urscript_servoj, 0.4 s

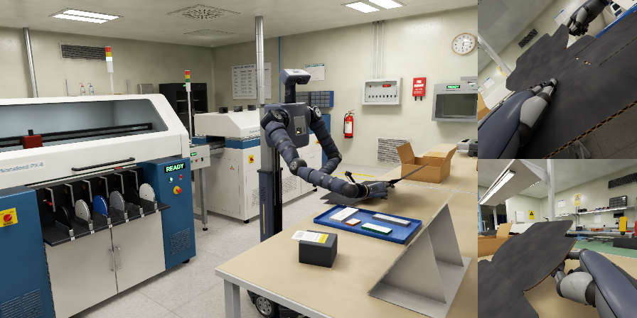R joints 41 15 -10 40 101 -65 -55, 670 -145 912, 0 80 -60, 80 36 48, 0, tips 33 78 94, 28 110 122, 5 40 64, -10 37 59, -22 37 55. L joints 23 20 -88 98 -48 -80 98, 428 8 792, 55 0 -84, -84 0 -55, 30, tips 55 -104 74, 27 -144 97, 4 -154 101, -18 -145 97, -40 -122 86. Torso joints 762. Base. Camera 1244 -1837 1428, -65 73 -19, 75 66 -3
servoj([0.7226, 0.2695, -0.1754, 0.6938, 1.7607, -1.1392, -0.9548]) # right
rq_move(255) # right
set_thumb([0.033, 0.078, 0.094]) # right
set_index([0.028, 0.110, 0.122]) # right
set_middle([0.005, 0.040, 0.064]) # right
set_ring([-0.010, 0.037, 0.059]) # right
set_little([-0.022, 0.037, 0.055]) # right
servoj([0.3935, 0.3566, -1.5330, 1.7168, -0.8329, -1.4010, 1.7048]) # left
rq_move(174) # left
set_thumb([0.055, -0.104, 0.074]) # left
set_index([0.027, -0.144, 0.097]) # left
set_middle([0.004, -0.154, 0.101]) # left
set_ring([-0.018, -0.145, 0.097]) # left
set_little([-0.040, -0.122, 0.086]) # left
set_torso([0.762])
set_base([0.000, 0.000, 0.0000])

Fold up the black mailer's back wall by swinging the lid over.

servoj([0.7364, 0.3343, -0.2257, 0.8119, 1.7192, -1.2524, -1.0564]) # right
set_thumb([0.033, 0.078, 0.095]) # right
set_index([0.029, 0.110, 0.121]) # right
set_ring([-0.010, 0.037, 0.058]) # right
servoj([0.4086, 0.3731, -1.4734, 1.7963, -0.5907, -1.3981, 1.5777]) # left
rq_move(214) # left
set_thumb([0.056, -0.103, 0.075]) # left
set_index([0.027, -0.140, 0.099]) # left
set_middle([0.005, -0.151, 0.105]) # left
set_ring([-0.018, -0.142, 0.101]) # left
set_little([-0.040, -0.123, 0.085]) # left
